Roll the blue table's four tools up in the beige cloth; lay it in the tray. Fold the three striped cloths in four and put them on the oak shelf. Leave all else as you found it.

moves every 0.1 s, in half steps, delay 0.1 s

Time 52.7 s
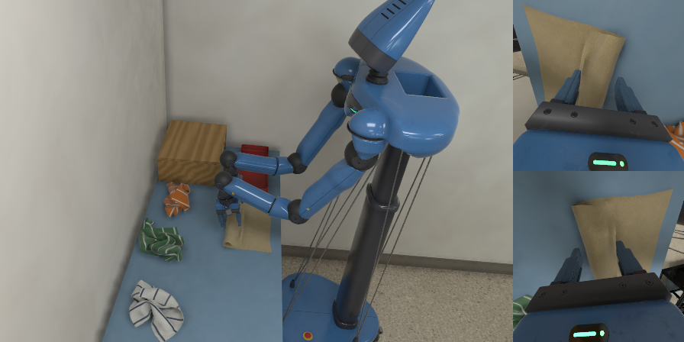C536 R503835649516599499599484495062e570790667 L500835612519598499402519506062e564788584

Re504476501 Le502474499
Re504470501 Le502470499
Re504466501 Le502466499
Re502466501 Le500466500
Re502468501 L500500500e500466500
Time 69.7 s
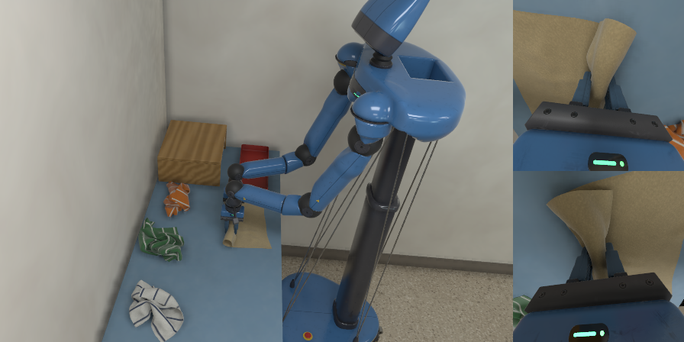C536 R502848645500600500600501495028e578778667 L501848615499600500400499505029e574778583

R504498501500500515500 L504498499500500513500
R504494501501502518500 L504494499501498518505
R504492501501500518500 L504492499501500518500
R504496501502500520505 L504496499500500521505
R500498500501500525506 L502498499501500525505
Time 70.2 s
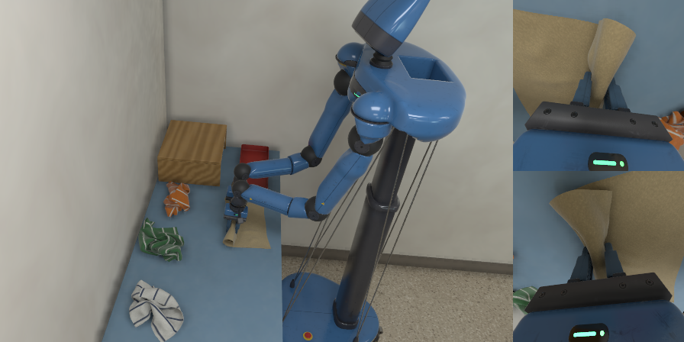C536 R503847645487599501599513494024e586781669 L501847615487599501401487505027e581781580

R504496499502500527500 L502496501502500527500
R506494500502500529500 L506494500502500529500
R510494499502500529500 L510494499502500529500
R513494500502500527500 L512494499502500527500
R508496500500500521500 L508496498500500521500
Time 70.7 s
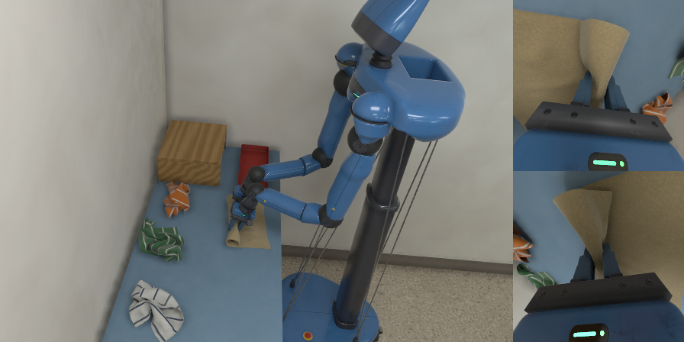C536 R505845645460592503592540495020e603784674 L503845615461592502408460504026e597784573

L502498499501500510505
R500502500501500502500
hold
hold
hold
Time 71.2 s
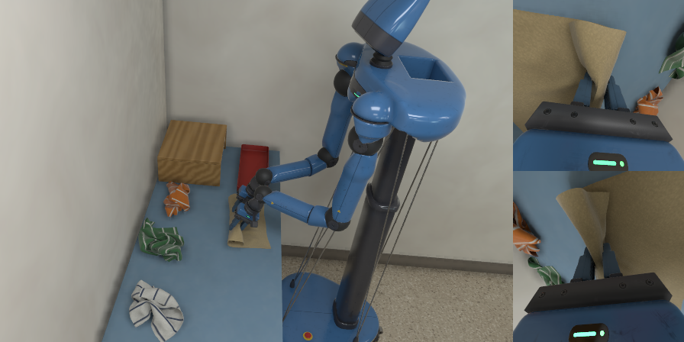C536 R505845645454589503589546495020e605784675 L504845614454589502411454504026e599784572

hold
hold
hold
hold
R500500500499500498508 L500500500499500498510
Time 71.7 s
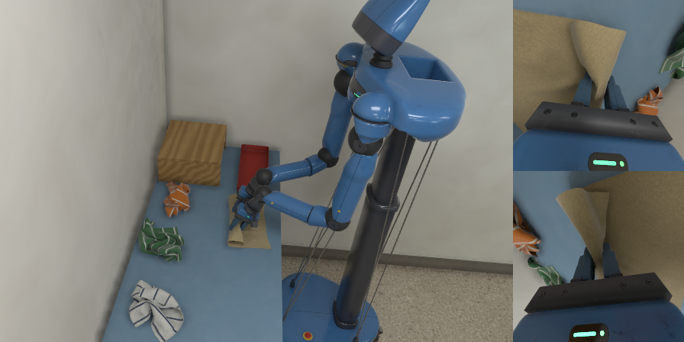C536 R505845645454589503589546495020e605784675 L504845614454589502411454504026e599784572

R500500500499500496516 L502500499499500496500
R502500499501500496500 L502500499501500496500
R502500499501500496524 L502500499501502496518
R502500499498500494500 L502502499500502494500
R500500500498500494500
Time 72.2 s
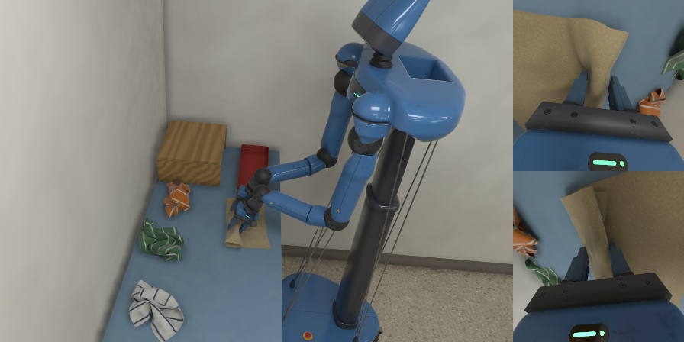C536 R505845645457590503590543495044e604784674 L504845614457590502410457505044e598784573

R500500500 L501500502499500498500
hold
hold
hold
R503486510 L501486498499500498500
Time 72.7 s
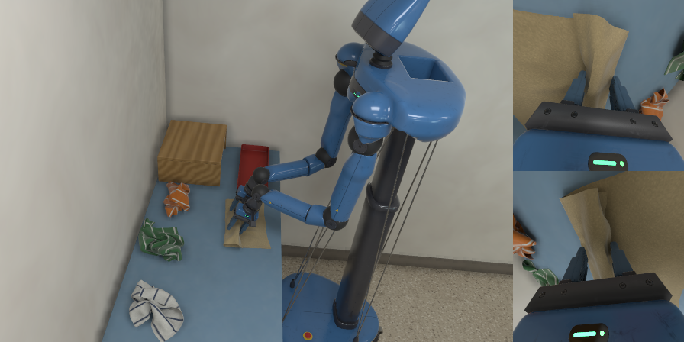C536 R506845645459591502591541495044e603784674 L504845615459591502409459505044e597784573

R507472517501500498500 L505472494
R509470518501498496500 L508468493499500498500
R513472517499500496503 L513472494501500496500
R516474512499500498500 L516476497
R519478507501500496500 L518480497499500496500
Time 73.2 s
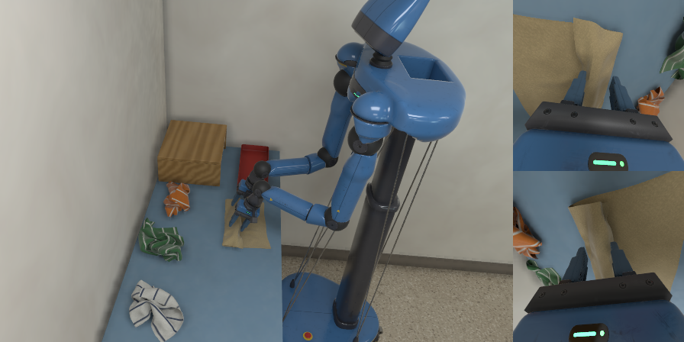C536 R508839648461592502592539495044e605784675 L506839613461592502408461505044e598784572

R524482503500500492500 L522482498498500492500
R527484500500500487496 L527482498499500488495
R533486499500500485500 L533484499500500485500
R539488497499500484500 L539488499499500484493
R541490496499500484500 L541492498499500484494
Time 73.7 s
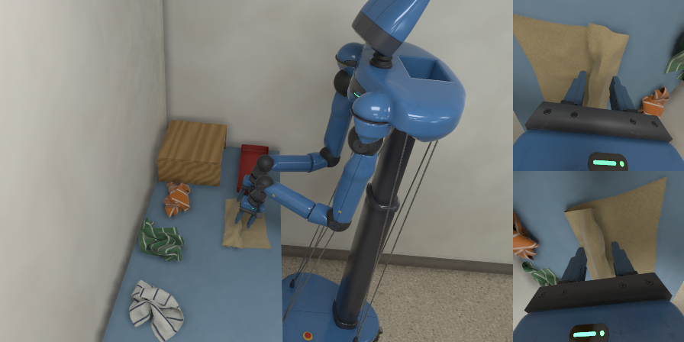C536 R515834649469595502595531495047e607784676 L513834613469595502405469505042e600784572

R541494496500500485493 L543494496499500484497
R541502498500500485494 L541500496500500485500
R541506498497500484496 L539508499500500485500
R541512498497500484500 L541514498497500484500
R539520499500500485500 L541518496497500484496
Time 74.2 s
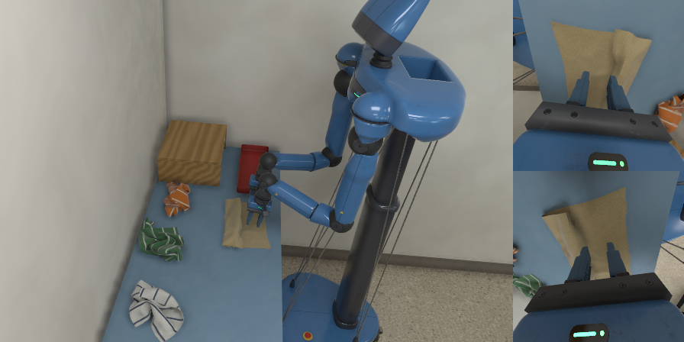C536 R526833648484599501599516495032e610784677 L524833612484599501402484506034e602784570

R541526496500500485500 L541526498500500485500
R539528497500500485500 L539528499500500485500
R525518499499500490500 L525516499
L508504500
L500500500
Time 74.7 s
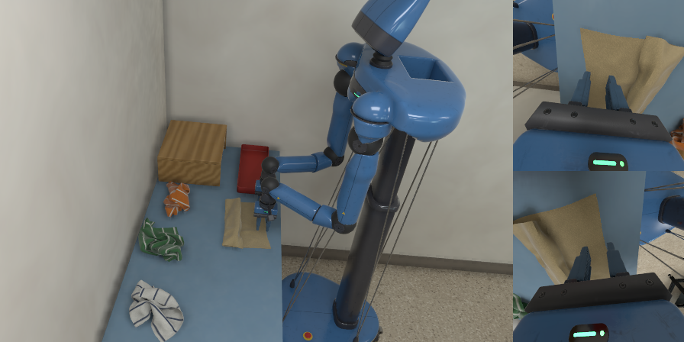C536 R536839648497600500600503495032e612784678 L534839612496600500400496506030e604784569

hold
hold
hold
R494518502 L504518499499500498500
R488534503499500498500 L510536499501500496500
R489536505500500494500 L510536499500500494500
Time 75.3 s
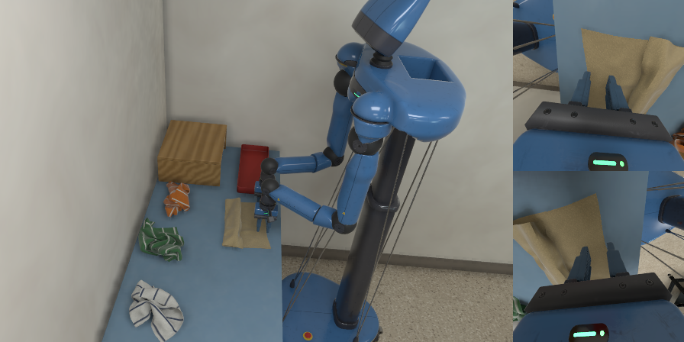C536 R535842648497600500600503495032e612784678 L535842612497600500400497506030e604784569

R492530502 L506530500
R496524501499500498500 L502524499499500498500
R500520500 L502520499
R502514499 L502514499
R500510500 L502510499
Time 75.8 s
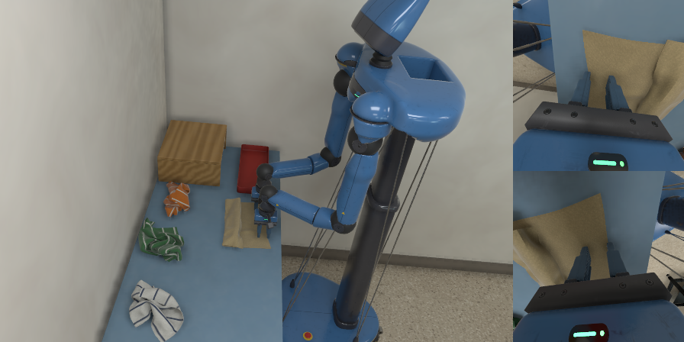C536 R534850649500600500600500495032e609784676 L536850611500600500400500506030e604784569

L500504500
hold
R500502500
R500502500500500500497
R500502500500500500492 L500502500500500500494
R498502501 L498502501
R496502501500500500493 L496502501500500500493
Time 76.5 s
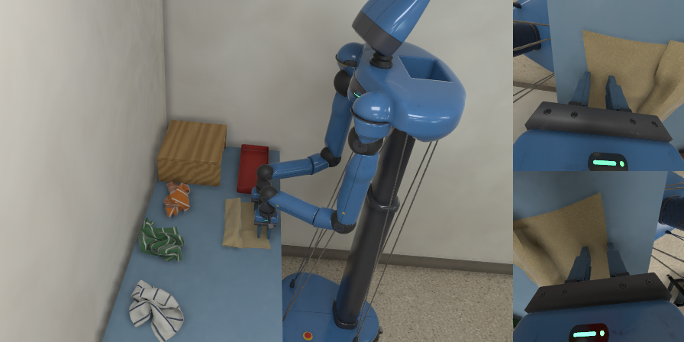C536 R534850649500600500600500495024e608784676 L536850612500600500400500506030e604784569

R496502501500500500495 L496502501500500500495
R496502501500500500493 L496502499500500500493
R496502499 L496502499500500500495
R496502499500500500495 L496502499500500500493
R496502499
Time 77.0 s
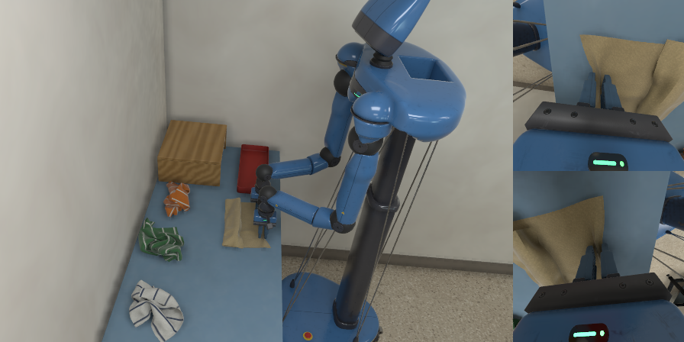C536 R533850649500600500600500495009e607784676 L535850612500600500400500506009e603784570

R494502502500500500497 L496502501500500500497
R494502502 L496502501
R496502501500500500497 L496502499500500500497
R496502499 L496502499
R496502499 L496502499
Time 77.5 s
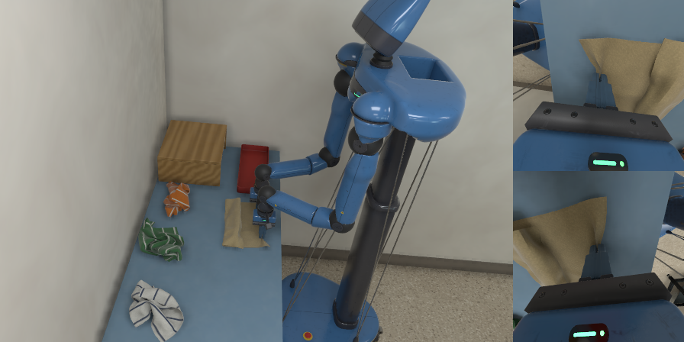C536 R532850649500600500600500495002e607784676 L534850612500600500400500506002e602784570

hold
hold
hold
hold
hold
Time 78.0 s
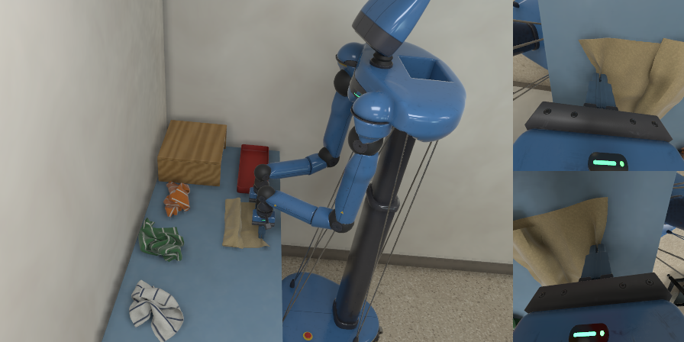C536 R531850649500600500600500495002e606784676 L534850612500600500400500506002e602784570

R498492501 L496492501
R494482502 L494480500
R490474501 L490470501
R488470501 L486466502
R484464501 L478460502
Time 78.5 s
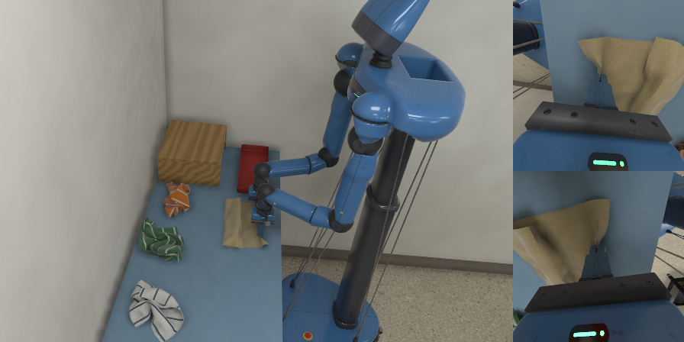C536 R530847649500600500600500495002e606784675 L532847612500600500400500506002e601784571

R475458501 L471454500
R467458501 L463452501
R461462503 L459456502
R461466503501500498500 L457462502499500496500
R463472502501500496500 L459470504498500494500
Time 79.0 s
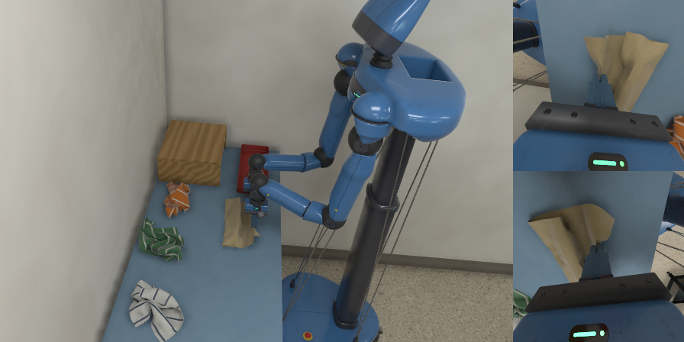C536 R523836649500600500600500495002e599784673 L524834612500600500400500506002e594784574

R463476502500500494500 L459476504498500494500
R463480501500500494500 L459478502501500496500
R461482501500500494500 L459484502501500496500
R461486503 L461490501498500494500
R475492501499500498500 L475494501
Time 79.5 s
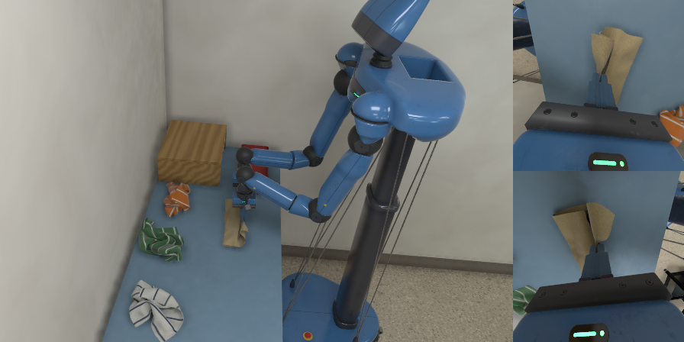C536 R512830650506600500600494495002e585781670 L512828613505600500400505506002e581781580

hold
hold
hold
hold
hold
